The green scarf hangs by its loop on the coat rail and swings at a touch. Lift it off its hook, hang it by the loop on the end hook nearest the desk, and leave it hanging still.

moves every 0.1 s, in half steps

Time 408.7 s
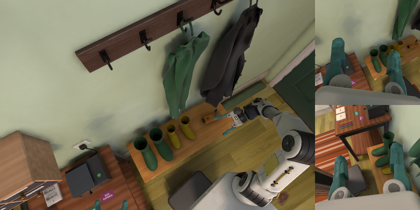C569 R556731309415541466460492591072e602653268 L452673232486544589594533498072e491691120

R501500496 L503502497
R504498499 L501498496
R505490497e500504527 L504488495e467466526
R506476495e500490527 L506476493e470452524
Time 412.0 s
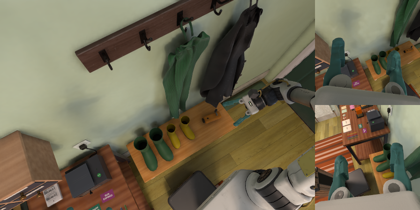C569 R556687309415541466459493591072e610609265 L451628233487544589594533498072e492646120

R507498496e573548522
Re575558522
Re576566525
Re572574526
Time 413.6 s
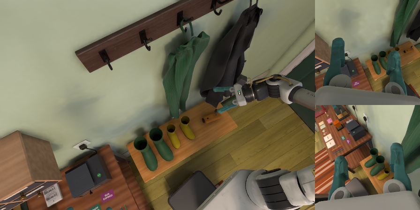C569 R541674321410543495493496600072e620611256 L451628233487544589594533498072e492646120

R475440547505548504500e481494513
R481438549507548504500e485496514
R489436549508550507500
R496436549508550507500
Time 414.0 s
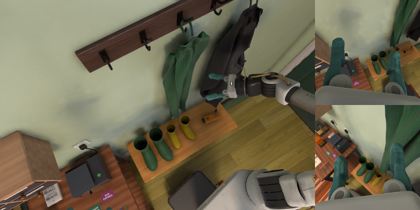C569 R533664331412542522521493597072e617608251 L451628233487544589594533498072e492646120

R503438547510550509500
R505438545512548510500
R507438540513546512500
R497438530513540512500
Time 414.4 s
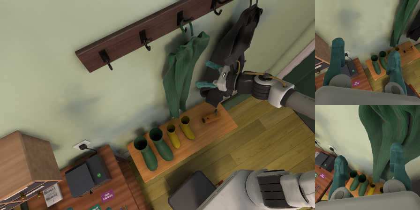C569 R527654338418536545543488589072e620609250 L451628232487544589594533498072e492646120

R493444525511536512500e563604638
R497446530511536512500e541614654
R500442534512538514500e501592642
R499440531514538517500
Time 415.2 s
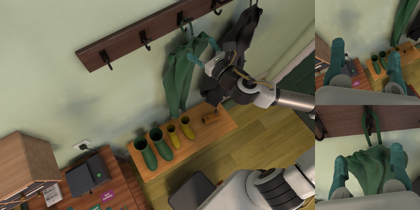C569 R522631350446510584583487555072e630630275 L451628233487544589594533498072e492646120

R509480505506512508500e446488542
hold
hold
hold
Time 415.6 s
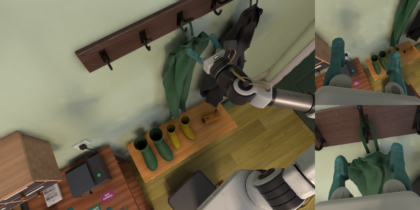C569 R522629351451506587586488550072e628629275 L451628233487544589594533498072e492646120

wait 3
R508500494
R510500495
hold
R507500496
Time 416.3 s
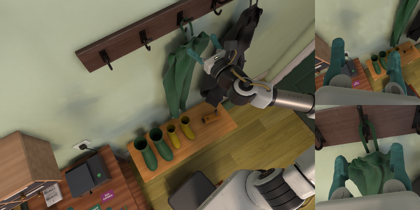C569 R523629351451506587586488550072e629629275 L451628233487544589594533498072e492646120

hold
hold
R500502508500500500476e451488539
R493506525501500502500e439484544
R482508547505498504500
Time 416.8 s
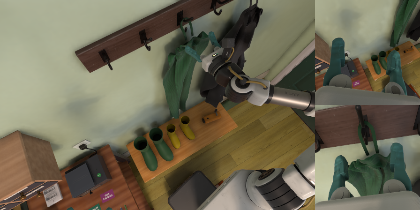C569 R521629355451505587586488550071e627627276 L452628232487544589594533498072e492646120

R471510562507498504500
R467512567507500504500
R471512562505500504500
R480508546
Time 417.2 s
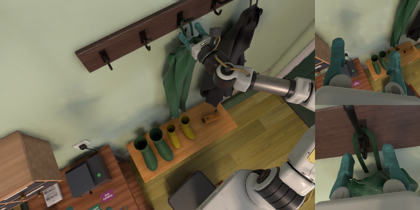C569 R514631368450501587586488550048e618629285 L451628233487544589594533498072e492646120

R487504529
R497500510
R504500501
hold
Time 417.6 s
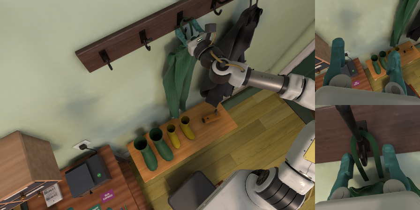C569 R512632371450501587586487550048e615630287 L452628232487544589594533498072e493646119

R507500498499500502460
R507500498499500502460
R507498498499500502460
R507498496499500502460
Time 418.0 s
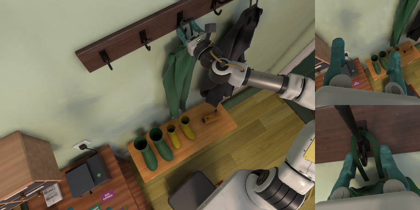C569 R512632371450500587586488550035e615630288 L451628233487544589594533498072e492646120

R507498496499500502490
R507498496499500502490
R509498497500500500490
hold
hold
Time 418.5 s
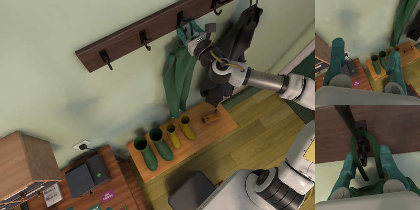C569 R512632371450501587586487550034e615630287 L451628233487544589594533498072e492646119

hold
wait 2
R508498494496500501500
R509498490489500501500
R510496488484502499500e453492517
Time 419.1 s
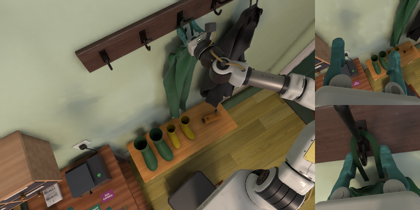C569 R512632371450503587586488550034e615629286 L451628233487544589594533498072e492646120

R511496484478502497500e450484512
R513496483475500494500e447478509
R513496483475500494500
R513494483474500496500
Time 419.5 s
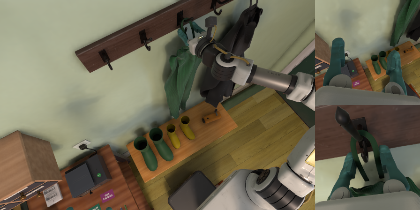C569 R513632369451519585586493551034e613622281 L451628233487544589594533498072e492646120

R514494481474502496500
R516492482476502495500
R515492484478502496500
R517490484480502496500
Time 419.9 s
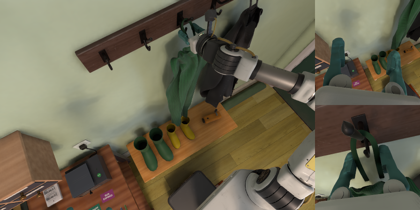C569 R513631366453534581586497551034e611617278 L451628233487544589594533498072e493646119

R524488484482504497500e454510534
R530476484487504500500e460500523
R535466481494504505500e468498517
R540452477506504508500e477500514
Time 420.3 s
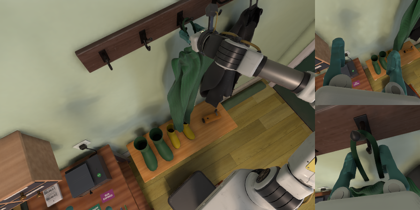C569 R514627363454542578586500551034e610615275 L451628233487544589594533498072e492646119

R550448480512506510500
R554450474517506513500
R546458459519502514500
R507474435517496513500
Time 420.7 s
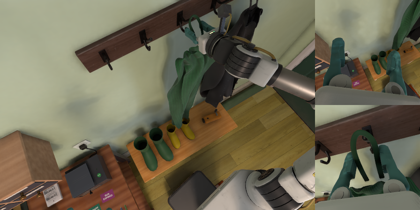C569 R518618356452530582586500551034e616613267 L451628232487544589594533498072e492646120

R467484417514490510500e464486510
R425488411508484507500e434482524
R400488409505480504500e413478532
R389488410505478504500e397476530
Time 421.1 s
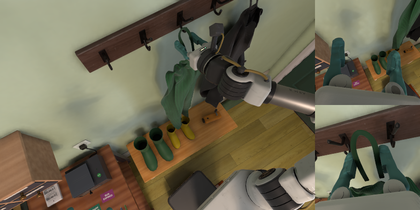C569 R509616344446523581583500555034e613611265 L452628233487544589594533498072e492646120

R391486411505480506500e396476527
R399486413505480506500e394482525
R403484414505480506500e394488527
R410484423505482504500e395496531
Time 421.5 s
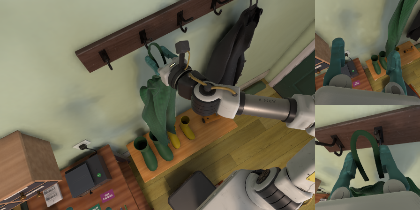C569 R488616332439520576578499563034e601607267 L451628233487544589594533498072e492646120

R417488437503486503500e393506537
R425492457498490499500
R429490460493490494500
R451492475490494491500e404528542
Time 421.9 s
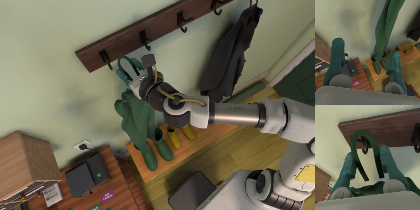C569 R466616322432521571572498569034e586606268 L451628232487544589594533498072e492646120

R472492481492496493500e421528539
R498492493495498496500e442528539
hold
hold
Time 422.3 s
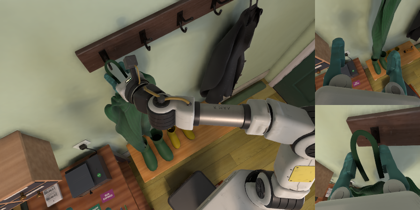C569 R460616319433527569570496571034e580606267 L451628232487544589594533498072e493646119

hold
hold
hold
hold
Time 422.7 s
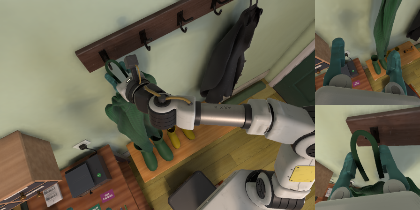C569 R461616320433528569570496571034e580606267 L451628232487544589594533498072e492646119

R517488499
R519488499
hold
hold
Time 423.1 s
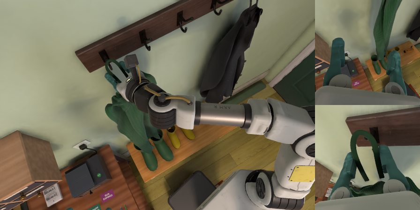C569 R461616320433528569570496571034e580606267 L451628232487544589594533498072e492646119

hold
R510490507497500503500
R503492518496500501500e445538550
R497500524e438538546
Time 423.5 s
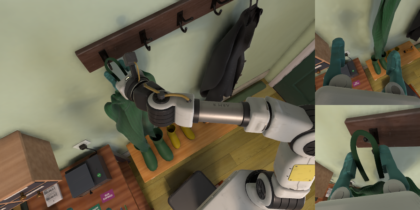C569 R460616321433528568571497571034e578607269 L451628232487544589594533498072e492646119

R497508522496498499500e439542549
R501518517494498498500
R504524514494498498500
R504526514494500498500
